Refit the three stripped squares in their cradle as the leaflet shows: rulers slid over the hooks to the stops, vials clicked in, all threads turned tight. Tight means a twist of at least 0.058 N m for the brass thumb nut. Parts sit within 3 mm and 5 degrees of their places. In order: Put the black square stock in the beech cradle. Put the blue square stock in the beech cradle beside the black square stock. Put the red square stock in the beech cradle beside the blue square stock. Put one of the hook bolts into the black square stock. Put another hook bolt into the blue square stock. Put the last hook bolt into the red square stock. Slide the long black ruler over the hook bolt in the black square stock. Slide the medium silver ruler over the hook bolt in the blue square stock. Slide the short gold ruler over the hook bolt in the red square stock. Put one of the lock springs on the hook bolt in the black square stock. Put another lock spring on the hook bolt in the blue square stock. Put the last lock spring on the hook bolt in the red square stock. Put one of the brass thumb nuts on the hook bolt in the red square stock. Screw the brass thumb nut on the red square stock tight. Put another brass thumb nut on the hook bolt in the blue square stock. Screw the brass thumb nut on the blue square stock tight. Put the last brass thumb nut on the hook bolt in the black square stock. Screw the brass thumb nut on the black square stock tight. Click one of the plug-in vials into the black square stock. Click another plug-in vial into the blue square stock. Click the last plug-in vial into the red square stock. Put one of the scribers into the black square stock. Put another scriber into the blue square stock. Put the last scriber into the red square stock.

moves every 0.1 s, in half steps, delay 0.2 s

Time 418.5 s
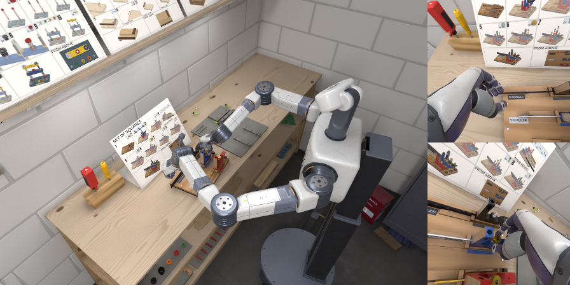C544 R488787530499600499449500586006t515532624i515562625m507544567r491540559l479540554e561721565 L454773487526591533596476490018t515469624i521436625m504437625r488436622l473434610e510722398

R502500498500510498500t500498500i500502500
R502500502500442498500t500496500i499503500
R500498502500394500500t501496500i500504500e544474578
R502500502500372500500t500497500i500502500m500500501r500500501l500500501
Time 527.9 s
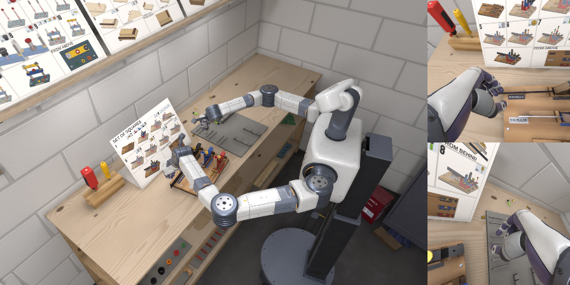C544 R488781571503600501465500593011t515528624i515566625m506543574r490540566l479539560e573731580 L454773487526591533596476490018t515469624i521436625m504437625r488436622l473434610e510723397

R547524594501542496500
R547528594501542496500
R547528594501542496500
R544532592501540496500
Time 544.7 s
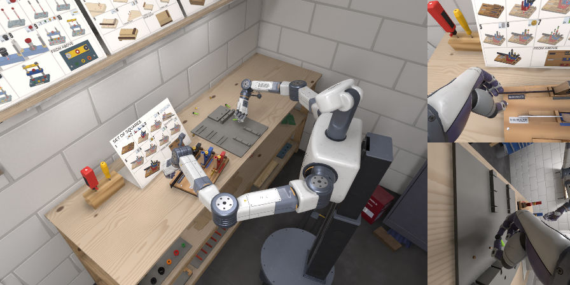C544 R534802615451587492517501402002t518534606i519558608m506544567r490541560l479541554e615738601 L455773487526591533596476490018t515469624i521436625m504437625r488436622l473434610e510723398

R500486498t500503499i500497499
R497460495500504498500m500500499r499500499l500500499
R487432483501512492500i500496498
R473410468501524484500m500501498r500501498e518454512
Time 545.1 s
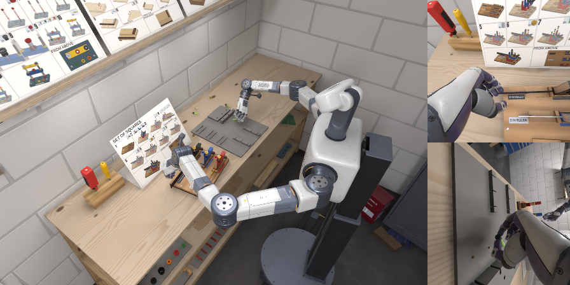C544 R534799614451587492517500401002t518534606i518558608m506544567r490541560l478541554e616736602 L454773487526591533596476490018t515469624i521436625m504437625r488436622l473434610e510723398

R460408452500536478500t501504499
R452416442499546473500
R448434433498550469500
R446446433494552468500
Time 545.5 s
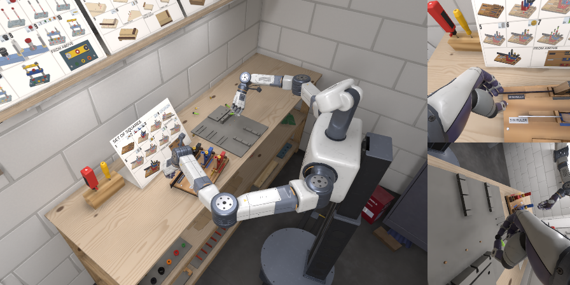C544 R528783607462593502495500400002t518534607i518557608m506545565r490542558l478541553e618728604 L455773487526591533596476490018t515469624i521436625m504437625r488436622l473434610e510723398

R442454432490554468500
R442460432488556469500e451474491
R440464432486558469500e445472488
R442470432481558470500
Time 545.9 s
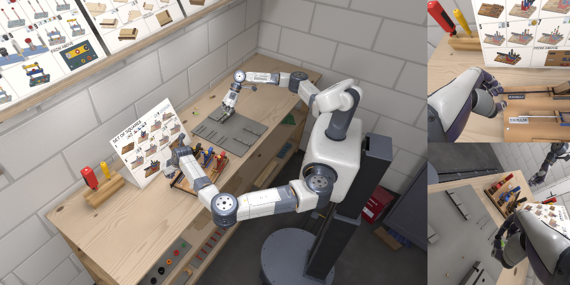C544 R518773594485599506461500408002t518534607i518557608m506545565r490542558l478541553e611724602 L455773487526591533596476490018t515469624i521436625m504437625r488436622l473434610e510723398

R441474434479558472500t500504498i501496498l501500499
R443478434476556475500
R443482436474556477500m500500499
R445484437471558480500
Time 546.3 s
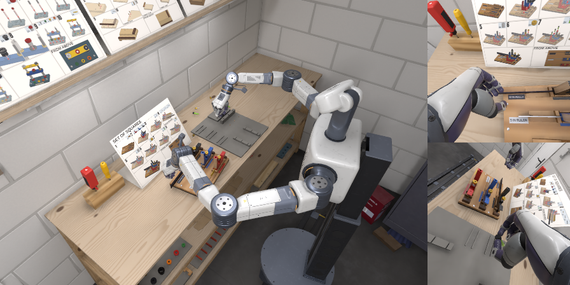C544 R507768580505600495429500430002t518534607i519557608m506545565r490542558l479541553e601720599 L454773487526591533596476490018t515469624i521436625m504437625r488436622l473434610e510723397

R445488437471558482500r499500499e466488485
R445490435468558486500t500505498i501495498m500500499l500501499
R447492435468558488500t500506497i501494497r500501498
R449494435467558492500t500507497i501493497m500500499
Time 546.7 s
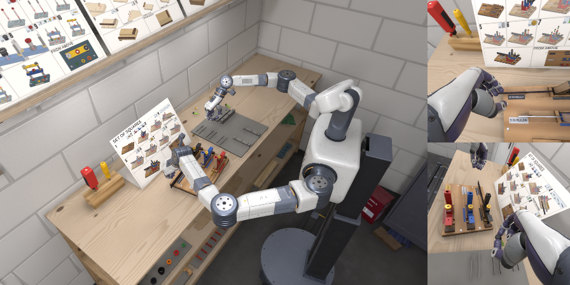C544 R496765567512595472408500462002t518534606i519557608m506545564r490542558l479541552e594719596 L454773487526591533596476490018t515469624i521436625m504437625r488436622l473434610e510723398

R449496435466558496500t501508496i501493496l500500499
R449498435464558499500m500500499
R452502434463558501500e487488493
R452504434465556503500e484472489
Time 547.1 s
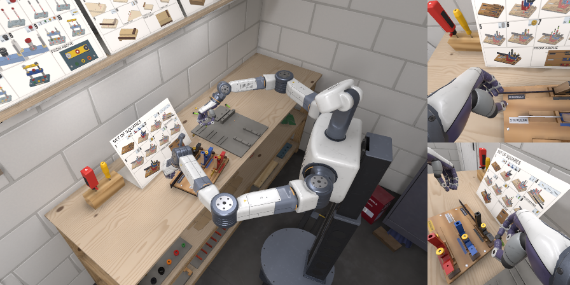C544 R486764554500586449400500500001t518535606i519557608m506545563r490543556l478542551e591719594 L455773487526591533596476490018t515469624i521436625m504437625r488436622l473434610e510723398

R457504439470552507500e475450483
R467508451476542508500e473456481
R473506460480534508500e477476483
R478506465480530506500t500505498i501495497e483518491
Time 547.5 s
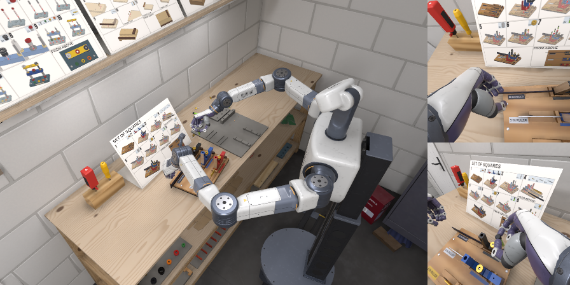C544 R477765542480575437405500530001t518535606i519557608m506545563r490543556l478542551e588714593 L455773487526591533596476490018t515469624i521436625m504437625r488436622l473434610e510722398

R477510461480532506500t500503499i500497498
R472514456482536511500m500500501r500500501l500500501e488608490 Le500498500
R468516455481538513500i501496498e484624479
R471520468483534513500t501504498i501495498
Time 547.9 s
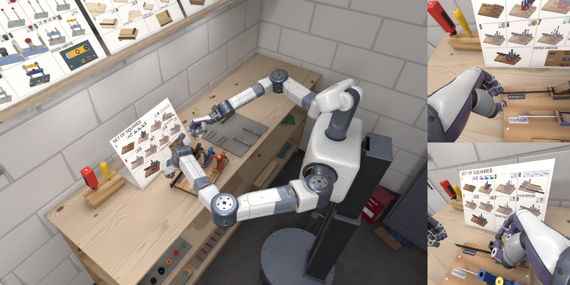C544 R471766533461564434414500552001t517534606i518558608m506545563r490543556l478542551e584721590 L455773487526591533596476490018t515469624i521436625m504437625r488436622l473434610e510722398

R480520478488524510500t501505497i501494497r500500499l501500500
R490516488495514507500t501506497m500500499
Rt500505498l500500499
Rt500503499i501497498
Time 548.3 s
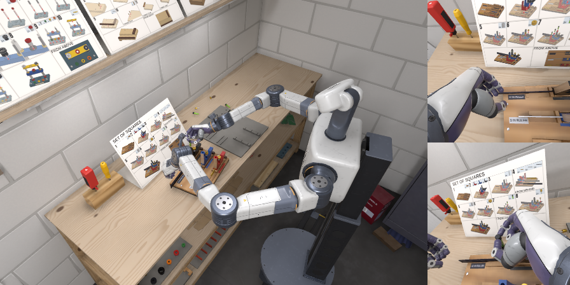C544 R467770528446556437424500566001t518534606i518557607m506545563r490543556l478542552e582737586 L454773487526591533596476490018t515469624i521436625m504437625r488436622l473434610e510722397

Rm500500501r499500501l500500501
Rm500500502
hold
R500500500498500498500
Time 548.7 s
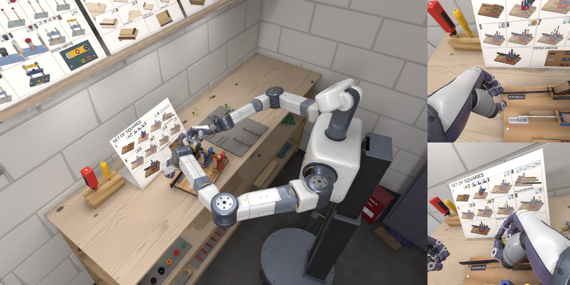C544 R467770528445555438425500566002t518534606i519558607m506545564r490543557l478542552e582738585 L454773487526591533596476490018t515469624i521436625m504437625r488436622l473434610e510722398

R500506502495500493500
R500512502492500490500
R500514502
R500508500
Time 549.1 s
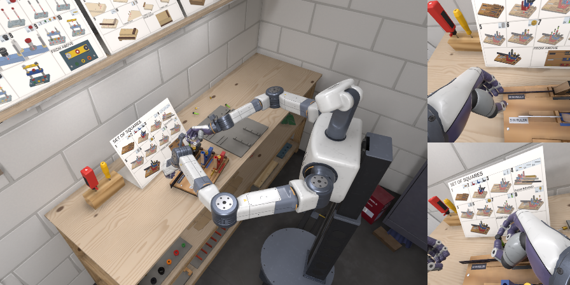C544 R467771528447555436425504566002t518534606i519558607m506545565r489543557l478542552e581737585 L455773487526591533596476490018t515469624i521436625m504437625r488436622l473434610e510722397

R500506500
R500506500
R500506500
hold
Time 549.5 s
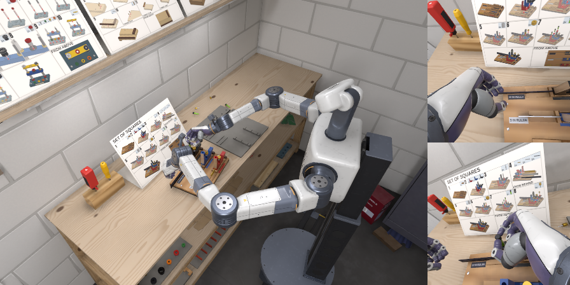C544 R467772528447555435425506566002t518534606i519558607m506545565r489543557l478542552e581738585 L455773487526591533596476490018t515469624i521436625m504437625r488436622l473434610e510722397

hold
hold
R500512500
R500524500
R500532500
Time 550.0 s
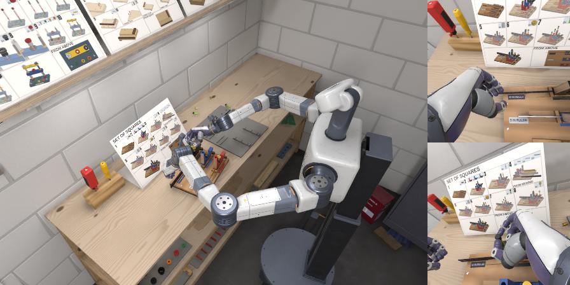C544 R467773528447555435425506566002t518534606i519558607m506545565r489543557l478542552e581738585 L455773487526591533596476490018t515469624i521436625m504437625r488436622l473434610e510722397

R500528500
R500520500
R500512500
Re496494499
